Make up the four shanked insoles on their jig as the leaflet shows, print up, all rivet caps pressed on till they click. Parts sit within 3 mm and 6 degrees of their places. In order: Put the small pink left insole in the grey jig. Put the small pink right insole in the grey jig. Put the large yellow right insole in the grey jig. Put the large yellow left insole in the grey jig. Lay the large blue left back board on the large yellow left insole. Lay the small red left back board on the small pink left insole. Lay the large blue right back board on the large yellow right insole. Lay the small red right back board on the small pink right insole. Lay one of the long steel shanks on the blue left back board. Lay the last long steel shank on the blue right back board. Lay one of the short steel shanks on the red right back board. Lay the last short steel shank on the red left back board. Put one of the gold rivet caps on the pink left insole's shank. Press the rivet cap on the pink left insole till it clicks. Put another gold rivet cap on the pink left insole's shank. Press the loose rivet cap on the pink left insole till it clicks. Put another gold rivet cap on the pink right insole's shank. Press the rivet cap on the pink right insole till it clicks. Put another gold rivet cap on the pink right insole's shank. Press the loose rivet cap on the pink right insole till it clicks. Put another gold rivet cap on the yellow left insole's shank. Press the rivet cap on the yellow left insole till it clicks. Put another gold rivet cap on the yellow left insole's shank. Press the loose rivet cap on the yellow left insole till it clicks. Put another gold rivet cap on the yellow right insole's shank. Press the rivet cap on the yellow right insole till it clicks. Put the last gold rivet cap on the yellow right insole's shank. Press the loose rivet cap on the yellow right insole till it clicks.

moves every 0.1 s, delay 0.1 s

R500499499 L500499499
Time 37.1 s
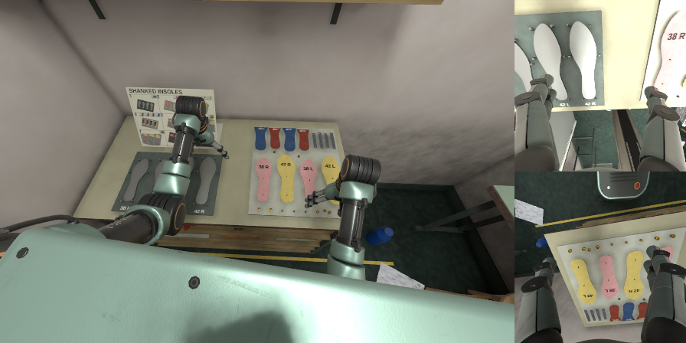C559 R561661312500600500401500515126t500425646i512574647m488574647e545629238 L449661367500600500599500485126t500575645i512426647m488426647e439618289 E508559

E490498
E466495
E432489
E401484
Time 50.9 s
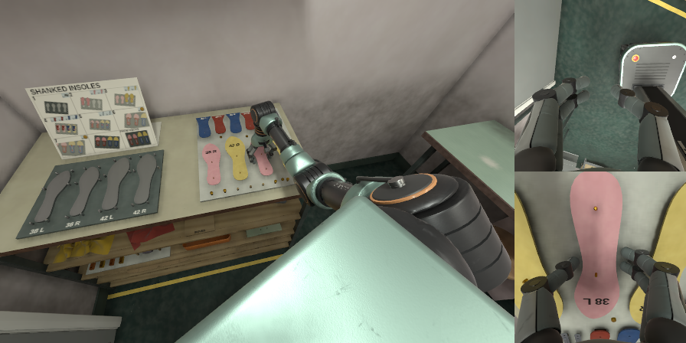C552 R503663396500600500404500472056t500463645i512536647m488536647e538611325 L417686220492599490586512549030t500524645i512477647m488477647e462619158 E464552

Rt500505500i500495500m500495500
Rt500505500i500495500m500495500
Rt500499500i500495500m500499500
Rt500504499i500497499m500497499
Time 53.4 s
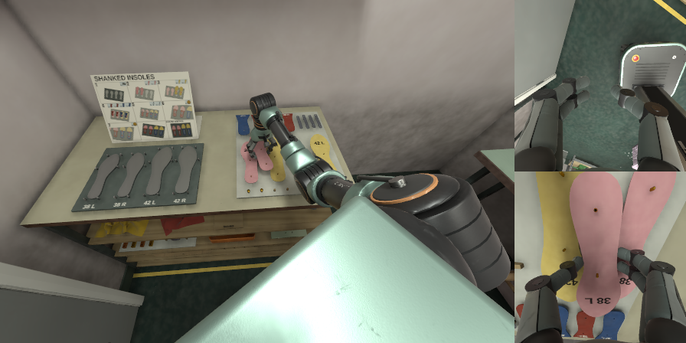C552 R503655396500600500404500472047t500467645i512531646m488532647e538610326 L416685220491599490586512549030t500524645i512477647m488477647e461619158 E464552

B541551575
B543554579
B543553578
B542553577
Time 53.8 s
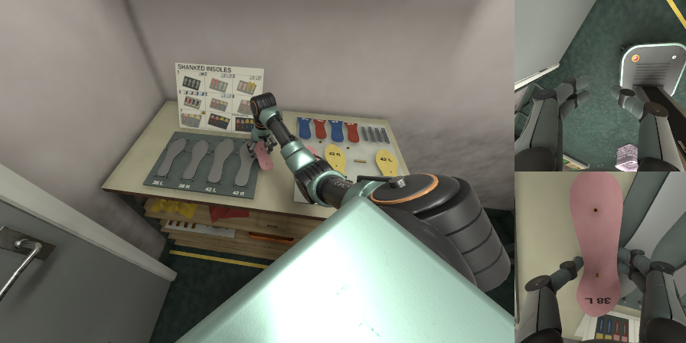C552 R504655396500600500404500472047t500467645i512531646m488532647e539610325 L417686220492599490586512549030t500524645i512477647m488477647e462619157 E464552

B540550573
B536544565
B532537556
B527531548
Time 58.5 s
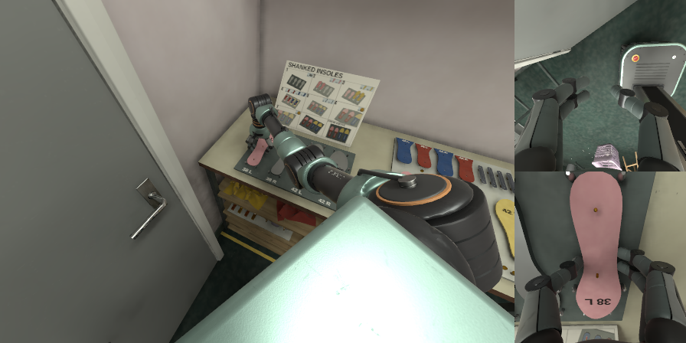C552 R501662408501600503409499541047t500467645i512531646m488532647e531602332 L417686220491599490586512549030t500524645i512477647m488477647e462619158 E464552

R501500499t500503500i500498500m500497500
Rt500499500i500501500m500501500
Rt500498500i500503500m500502500
R501500499500500500500t500497500i500504500m500504500
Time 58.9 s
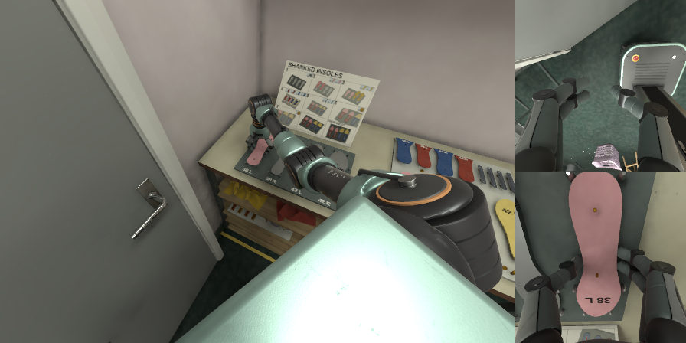C552 R501662408501600503409499541050t500465645i512531646m488533647e531602332 L417686220491599490586512549030t500524645i512477647m488477647e462619158 E464552

Rt500497500i500504500
Ri500504500
Rt500497500
Ri500503501m500501500
hold
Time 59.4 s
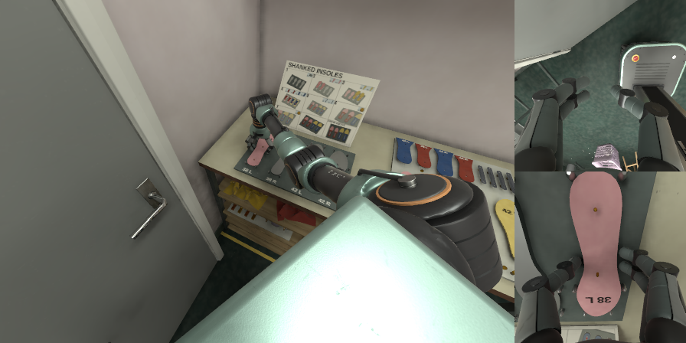C552 R502662408500600503409499541057t500462645i512535646m488536647e531602332 L417686220491599490586512549030t500524645i512477647m488477647e462619158 E464552

R500499499m500501500
R500498499t500501500
R500495499i500502500
R500488499
R500482499
R500481499
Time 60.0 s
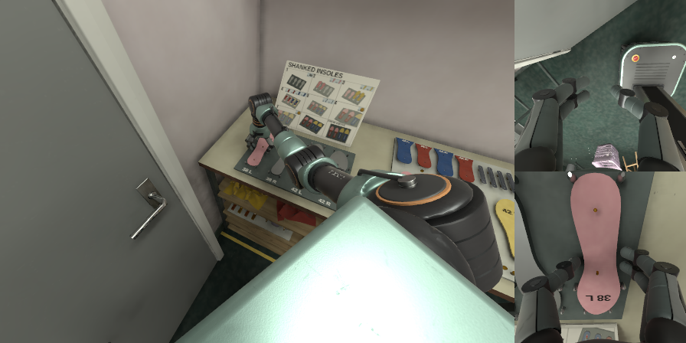C552 R502659408500600503409499541057t500463645i512537647m488537647e532602332 L417686220492599490586512549030t500524645i512477647m488477647e463619158 E464552

R501484499
R501490499i500499500
R500496499
hold
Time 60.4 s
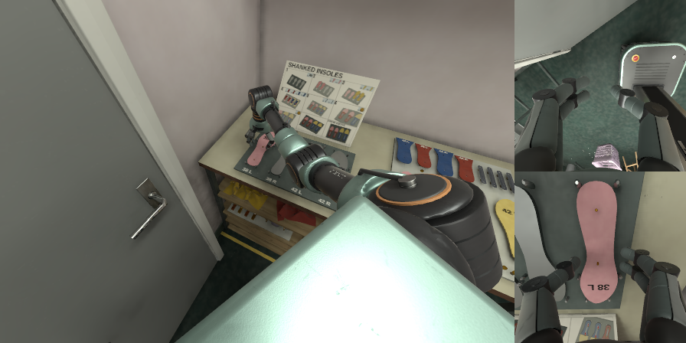C552 R501654408500600503409499541057t500463645i512537647m488537647e532601333 L417686220491599490586512549030t500524645i512477647m488477647e462619158 E464552

hold
B499500499
B494497492
B483491480
B469485465
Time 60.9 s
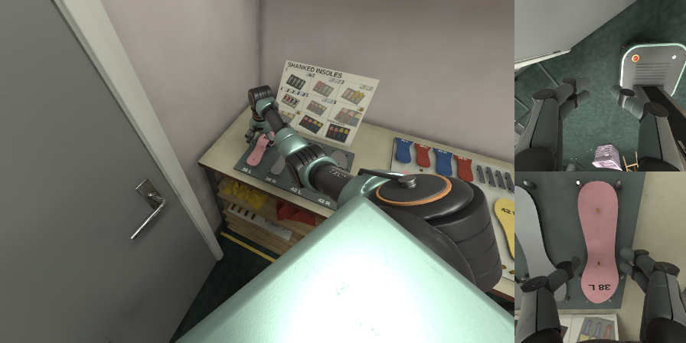C552 R502654408501600503409500541057t500463645i512537647m488537647e536601331 L417686220492599490586512549030t500524645i512477647m488477647e465619157 E464552

B458480453
B450476443
B444474437
B442474433
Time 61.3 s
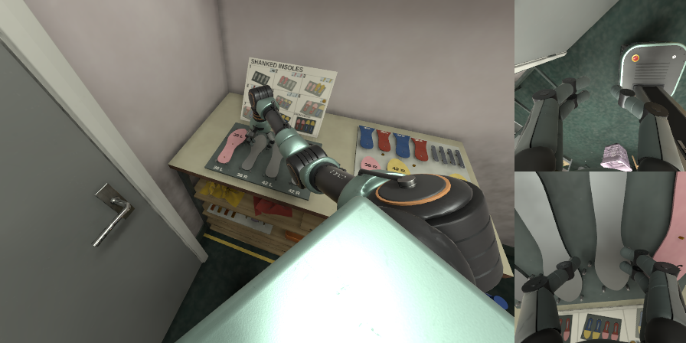C552 R502654407501600503409499541057t500463645i512537647m488537647e538602330 L417685220491599491586512549030t500524645i512477647m488477647e464619157 E464552

B443475434
B449477441
B457480450
B467485461
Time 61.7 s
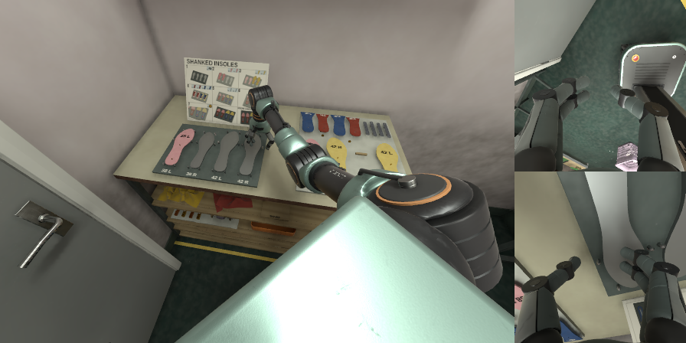C552 R501654408500600503409499541057t500463645i512536647m488537647e535601332 L416685220491599490586512549030t500524645i512477647m488477647e462619158 E464552

B479490475
B492496490
hold
hold
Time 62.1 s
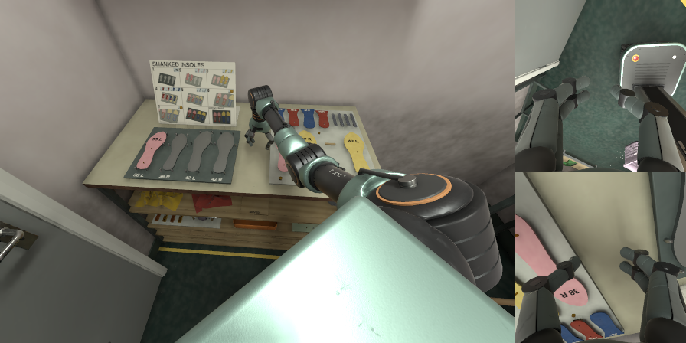C552 R501653408500600503409498541057t500463645i512536647m488537647e530601334 L416685221491599491586512549030t500524645i512477647m488477647e461619159 E464552

hold
hold
hold
hold
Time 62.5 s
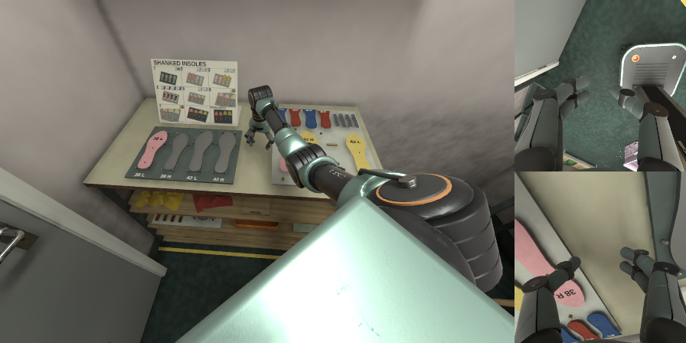C552 R502654408500600503409499541057t500463645i512536647m488537647e532601332 L417686220492599490586512549030t500524645i512477647m488477647e463619158 E464552

hold
R499499500
hold
Rt500499500i500501500
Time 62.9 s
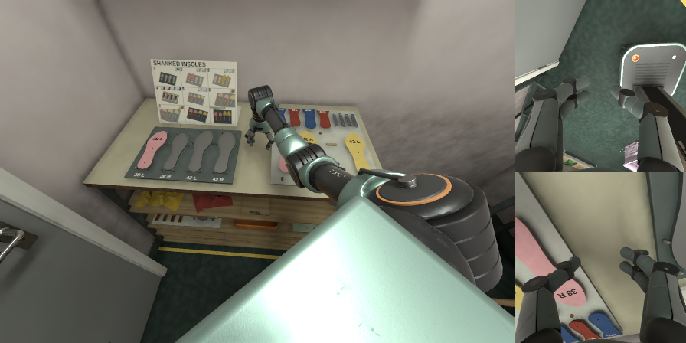C552 R502654408501600503409499541057t500463645i512536647m488537647e532601333 L417686220492599490586512549030t500524645i512477647m488477647e463619158 E464552

R505499497500499500500t500498500m500501500
R511499496500497500500
R522499494499494500500i500501500
R532498493499490500500
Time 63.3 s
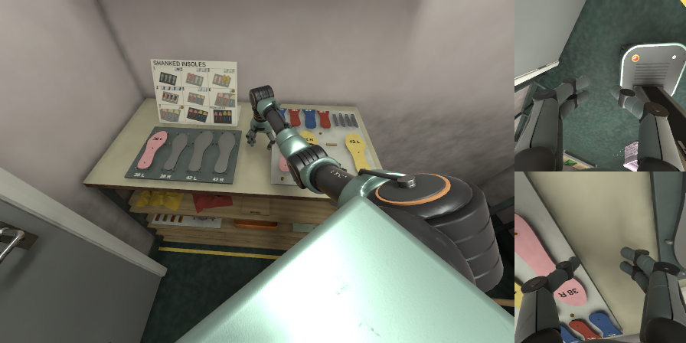C552 R504654407501600503408499539059t500461645i512537647m488537647e536603332 L417686220492599490586512549030t500524645i512477647m488477647e463619158 E464552

R540498491499488500500
R544498490499487500500
R543499490498487500500
R537500491498488500500
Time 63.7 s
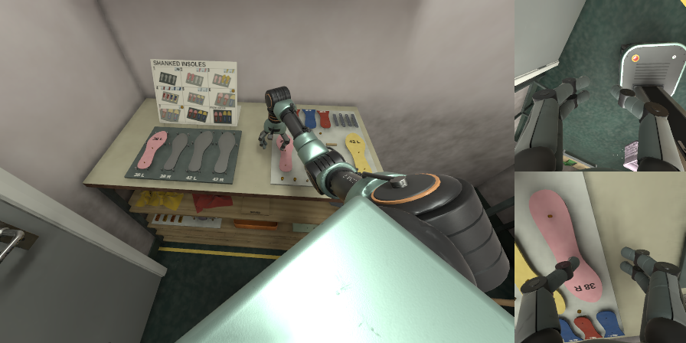C552 R521653404500600502402500522059t500461645i512537647m488537647e552606329 L416686220491599490586512549030t500524645i512477647m488477647e462619158 E464552

R527501493499492500500
R516501495500495500500
R507501497
hold
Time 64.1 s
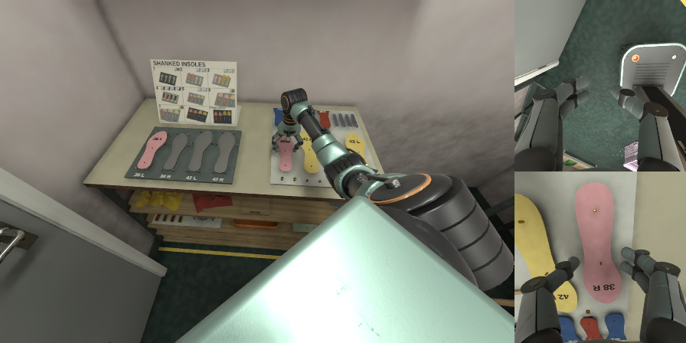C552 R531654401500600501401500511059t500461645i512537647m488537647e560606328 L416686220491599490586512549030t500524645i512477647m488477647e462619158 E464552

hold
hold
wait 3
R500502499
R500505498
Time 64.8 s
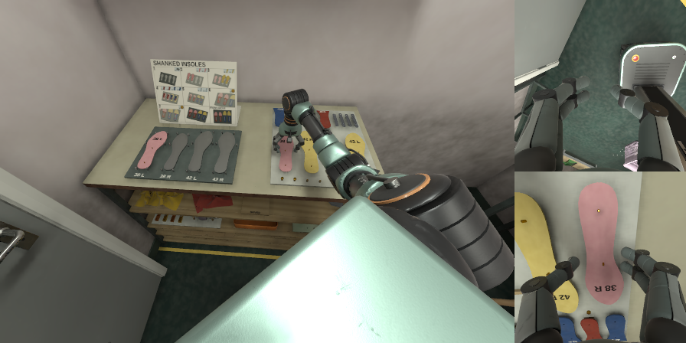C552 R531655401500600500401500511059t500461645i512537647m488537647e560606328 L416686220491599490586512549030t500524645i512477647m488477647e462619158 E464552

R500510497
R500513497500499500500
R500513498
R500511498
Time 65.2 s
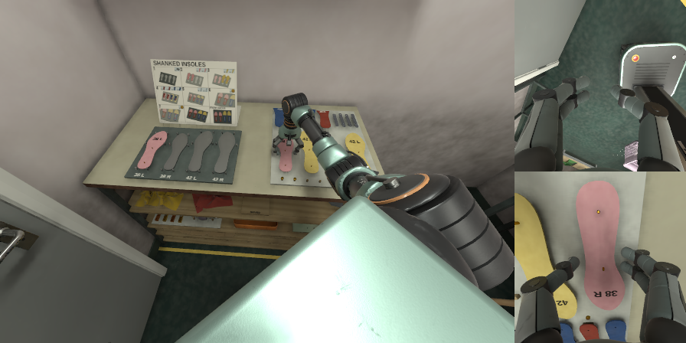C552 R531659401500600500401500510059t500461645i512537647m488537647e559607327 L416686220491599490586512549030t500524645i512477647m488477647e462619158 E464552

R500506499
R500503499
R500501499
hold
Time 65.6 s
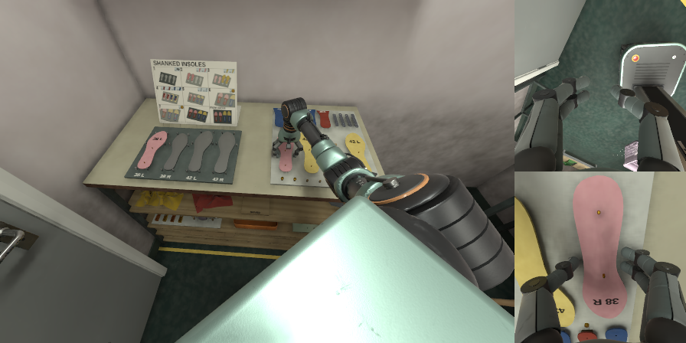C552 R531662401500600500401500510059t500461645i512537647m488537647e559608326 L416686220491599490586512549030t500524645i512477647m488477647e462619158 E464552

R500500499
R500500499
hold
Rm500501500
hold
R500500499i500501500
hold
R500499499
Rt500504500i500496500m500496500
R500498499t500505500i500495500m500495500
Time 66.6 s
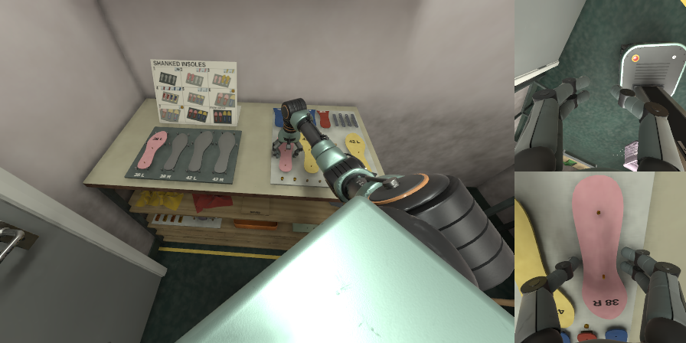C552 R531663401500600500401500510059t500462645i512537647m488537647e559608326 L416686220491599490586512549030t500524645i512477647m488477647e462619158 E464552

hold
Rt500505500i500495500m500495500
Rt500505500i500495500m500495500
Rt500499500i500495500m500500499
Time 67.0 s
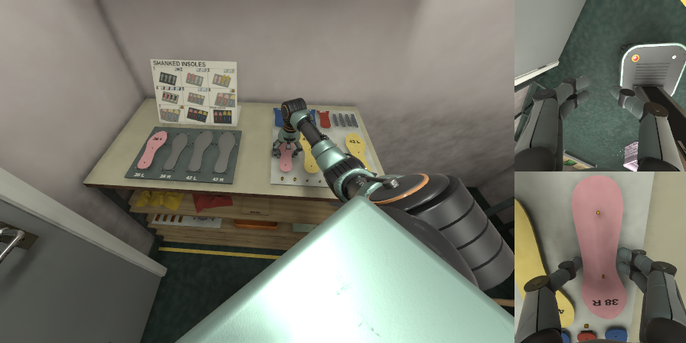C552 R531663401500600500401500510049t500466645i512531647m488533647e559608326 L416686220491599490586512549030t500524645i512477647m488477647e462619158 E464552

Rt500501500i500499500m500499500
R500499499t500505499i500498499m500496499
Rt500511498i500496499m500493499
Rt500513497i500492498m500491498
Rt500511498
R500498499t500511498m500490499
R500496499
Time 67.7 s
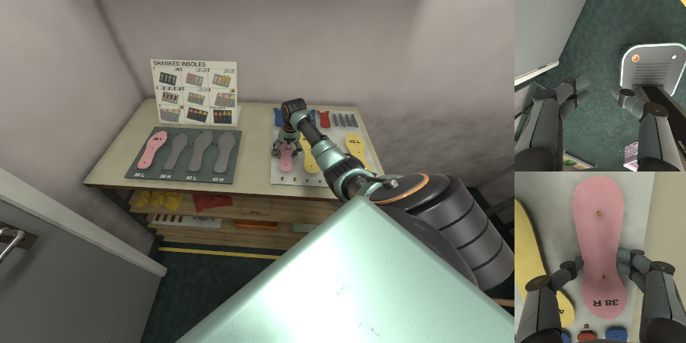C552 R531663401500600500401500510046t500468645i512530646m488532646e559608326 L416686220491599490586512549030t500524645i512477647m488477647e462619158 E464552

R500492499
R500489499
R500486499
R500483499
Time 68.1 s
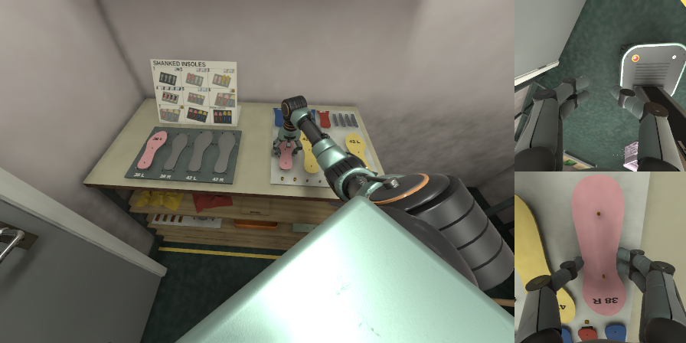C552 R531659401500600500401500510046t500468645i512530646m488532647e559607327 L416686220491599490586512549030t500524645i512477647m488477647e462619158 E464552

R501485499
R501489499
R500494499
hold
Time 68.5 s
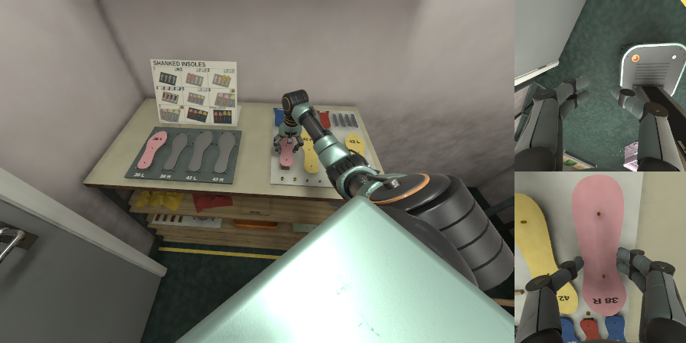C552 R531655401500600500401500510046t500468645i512530646m488532647e560606327 L416686220491599490586512549030t500524645i512477647m488477647e462619158 E464552

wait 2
B502502503
B510510511
B520520521
R495498499 B529530532
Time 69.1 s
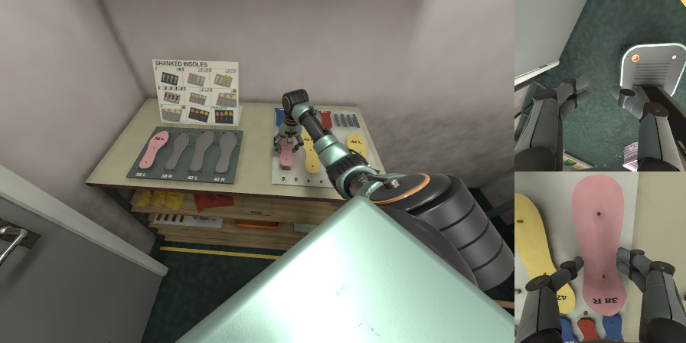C552 R530655401499600500401499510046t500468645i512530646m488532647e555606329 L415685221491599491586513549030t500524645i512477647m488477647e458619158 E464552

B537538541
B541543545
B543546548
B540544547
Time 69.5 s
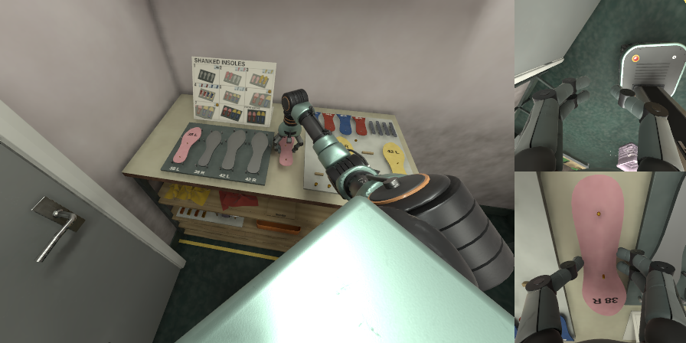C552 R531654400500600500401500510046t500468645i512530646m488532647e555606328 L416686220492599490586512549030t500524645i512477647m488477647e460619157 E464552

B536539542
B529530533
B520521523
B511511513
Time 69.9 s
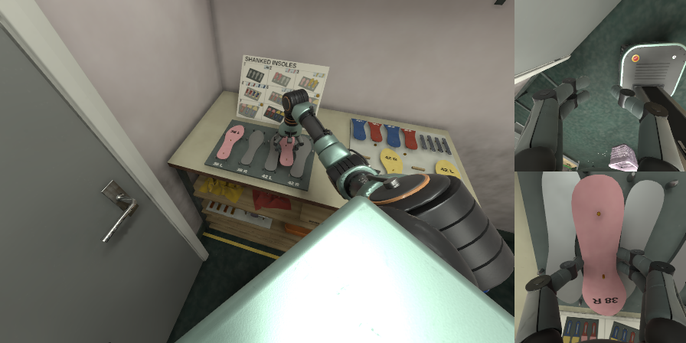C552 R532654400501600500401501510046t500468645i512530646m488532647e561606327 L418686220492599491586512549030t500524645i512477647m488477647e464619157 E464552

hold
hold
R502500500500500501500
hold
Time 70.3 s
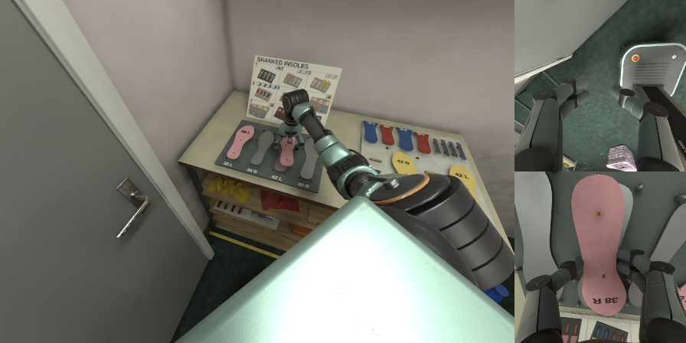C552 R531654401500600500401500510046t500468645i512530646m488532647e560606327 L416685220491599491586512549030t500524645i512477647m488477647e462619158 E464552

hold
hold
hold
hold
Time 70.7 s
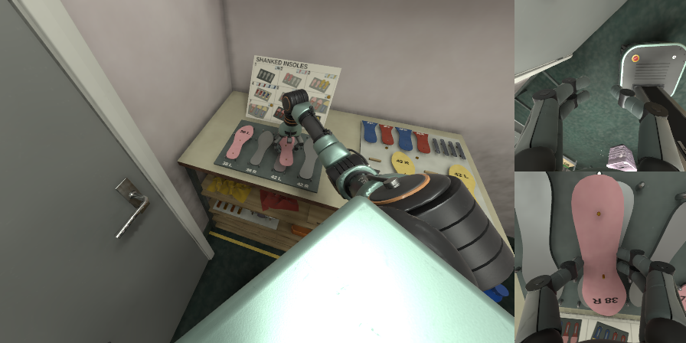C552 R531654401500600500401500510046t500468645i512530646m488532647e561606327 L417686220492599490586512549030t500524645i512477647m488477647e463619158 E464552

hold
hold
R493499500500502500500
R485499502501504500500
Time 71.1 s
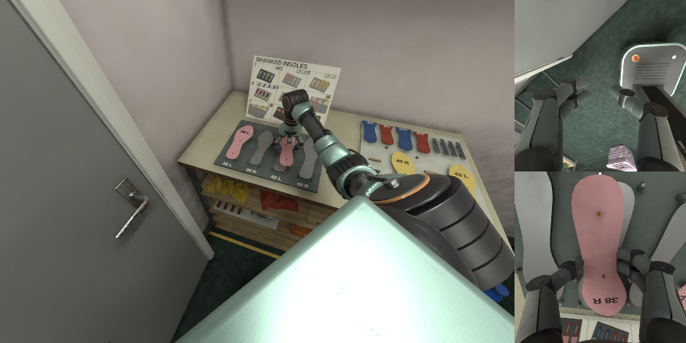C552 R531655401500600500401500511046t500468645i512530646m488532647e559606328 L416686220491599490586512549030t500524645i512477647m488477647e462619158 E464552

R473498504502507500500
R465498506502509500500
R458498507502511500500
R457499508502511499500
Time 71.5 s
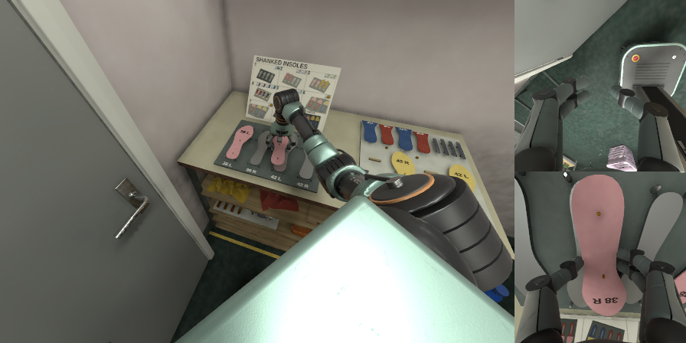C552 R519655403500600502402499521046t500468645i512530646m488532647e547606329 L416686220491599490586512549030t500524645i512477647m488477647e462619158 E464552

R460500507502510499500
R468501505502508500500
R480502502502505500500
R491502501502503500500
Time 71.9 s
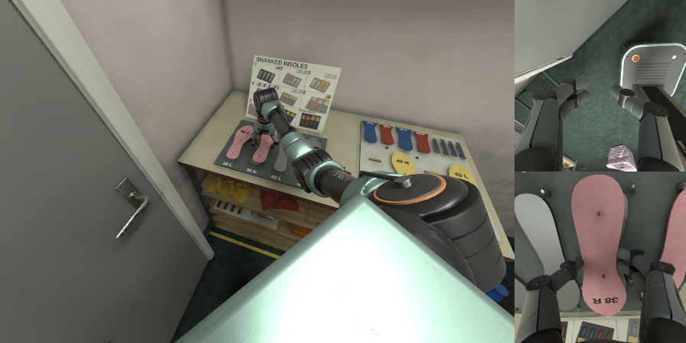C552 R504655406501600504406500534046t500468645i512530646m488532647e534604331 L417686220492599490586512549030t500524645i512477647m488477647e463619158 E464552

R497501500
hold
hold
hold
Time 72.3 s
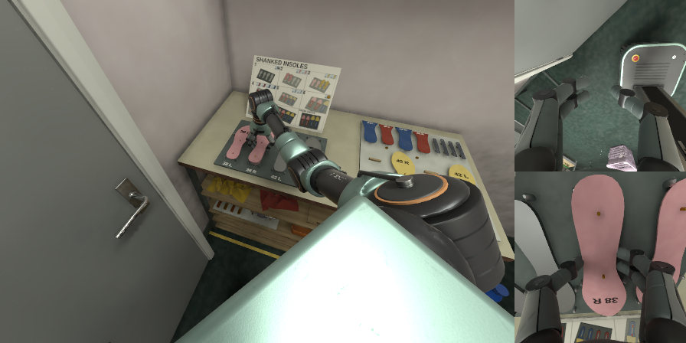C552 R502656407501600505407499536046t500468645i512530646m488532647e533604331 L417686220491599490586512549030t500524645i512477647m488477647e462619158 E464552

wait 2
R501500500
R502502501
R502505501
R501507500500499500500
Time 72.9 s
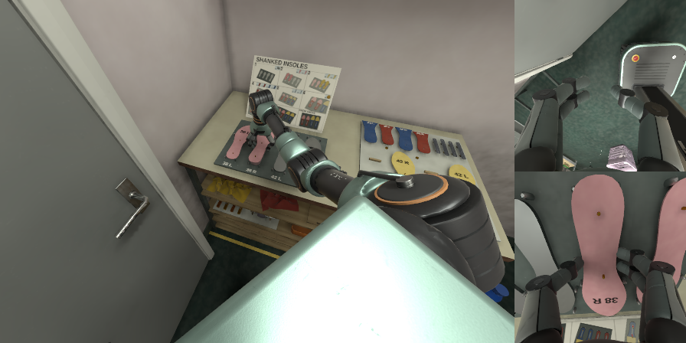C552 R503657407501600505407499536046t500468645i512530646m488532647e533604331 L417686220491599490586512549030t500524645i512477647m488477647e462619158 E464552

R500508500
R500508499
R500506499
R500504499
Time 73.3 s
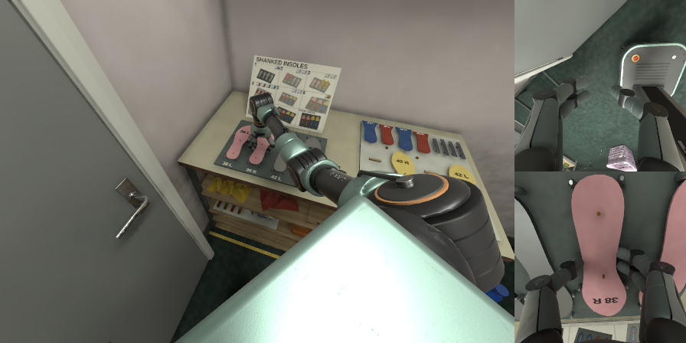C552 R503661407501600505406499535046t500468645i512530646m488532647e533604331 L417686220491599490586512549030t500524645i512477647m488477647e462619158 E464552

R500502499
Rt500508498i500494499m500492498
Rt500503500i500498500m500498500
Rt500499500i500501500m500501500
Rt500498500i500503500m500502500
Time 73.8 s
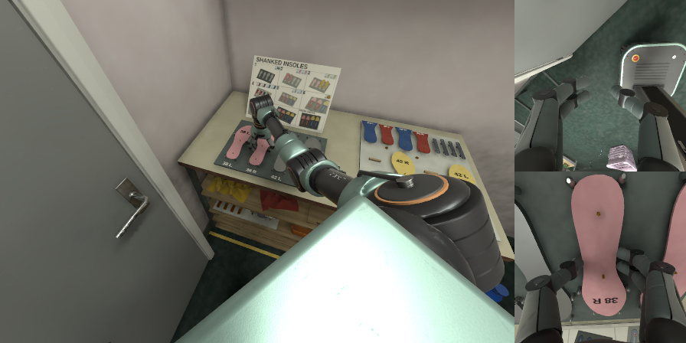C552 R503662408501600505406499535047t500467645i512530646m488533647e533604331 L417686220491599490586512549030t500524645i512477647m488477647e462619158 E464552

Rt500497500i500504500m500503500
Rt500497500i500504500m500503500
Rt500497500
Rt500497500i500503500
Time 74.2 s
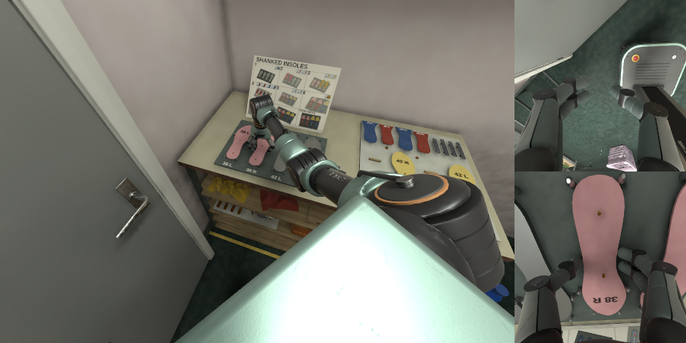C552 R503662408501600505406499535053t500464645i512534646m488536647e533604331 L417686220491599490586512549030t500524645i512477647m488477647e462619158 E464552

Rt500497500
Ri500503501
hold
R500498499m500501500
R500495499t500501500
R500488499
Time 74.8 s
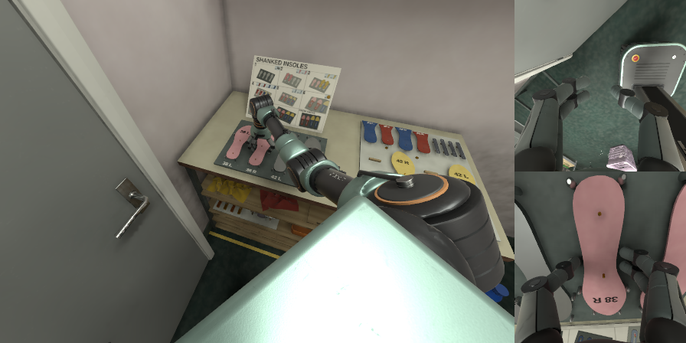C552 R503661407501600505406499535058t500462645i512536647m488537647e533604331 L417686220491599490586512549030t500524645i512477647m488477647e462619158 E464552

R501482499
R501481499m500499500
R501484499
R500490499
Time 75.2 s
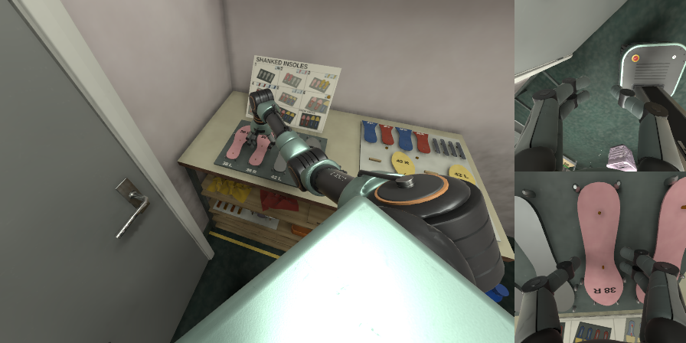C552 R503655407501600505406499535057t500463645i512537647m488537647e534603332 L417686220491599490586512549030t500524645i512477647m488477647e462619158 E464552

hold
hold
hold
B498497497
B494488489
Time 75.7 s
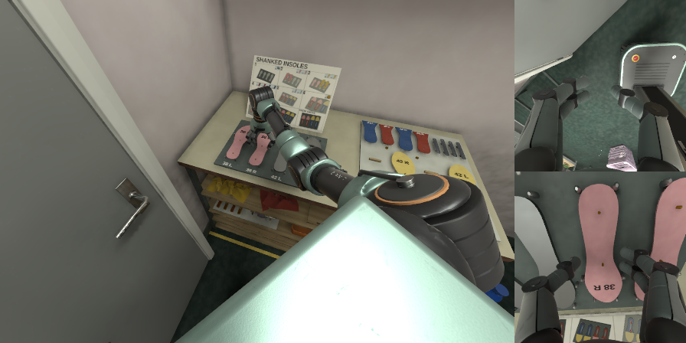C552 R503654407501600505406499535057t500463645i512537647m488536647e534603332 L417686220492599490586512549030t500524645i512477647m488477647e463619158 E464552

B487474477
B480461466
B475452457
B472447451
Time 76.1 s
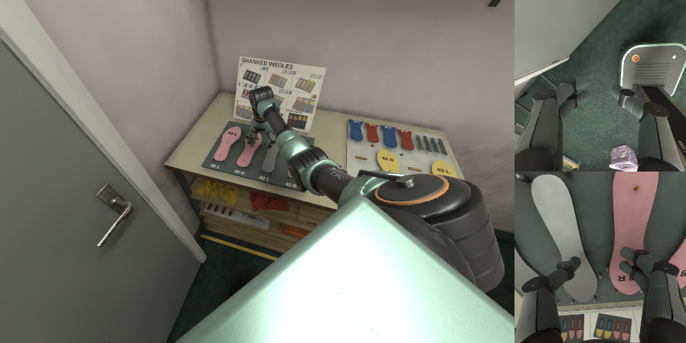C552 R504654407502600505406500535057t500463645i512537647m488536647e541603332 L418686220492599491586512549030t500524645i512477647m488477647e467619160 E464552

B471446450
B472449453
B476455458
B481465467
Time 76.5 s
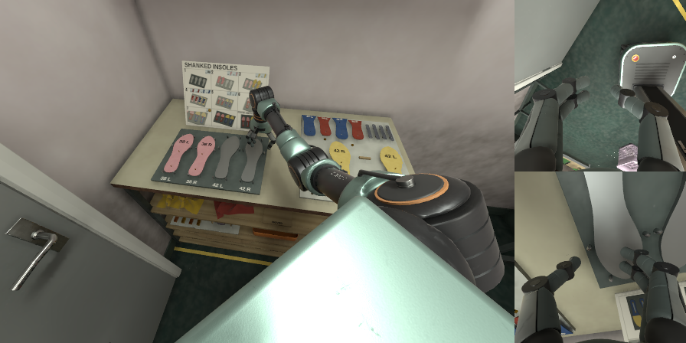C552 R502654407501600505406499535057t500463645i512537647m488536647e536603331 L416685220491599490586513549030t500524645i512477647m488477647e463619158 E464552

B487475477
B494489490
hold
hold
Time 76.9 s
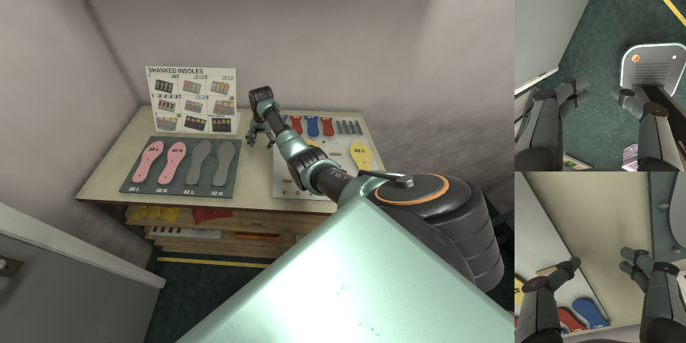C552 R501654407500600505406499535057t500463645i512537647m488536647e531603331 L415685220491599490586513549030t500524645i512477647m488477647e460619157 E464552

hold
hold
hold
hold
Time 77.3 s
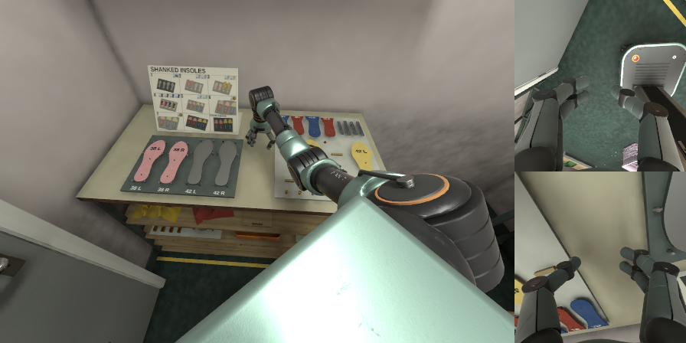C552 R503654407501600505406499535057t500463645i512537647m488536647e534603332 L417686220492599490586512549030t500524645i512477647m488477647e463619158 E464552

hold
hold
R507498496500499500500t500497501i500503500m500503500
R518499492500498500500t500496501i500504500m500504500
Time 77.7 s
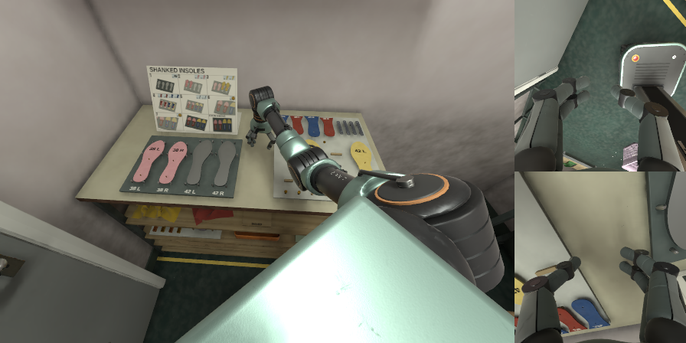C552 R503654407501600505406499535057t500463645i512537647m488536647e535603331 L417686220492599490586512549030t500524645i512477647m488477647e463619158 E464552

R532499487499496500500t500496500
R543499483499495500500
R550498480499494500500
R552499479498494500500
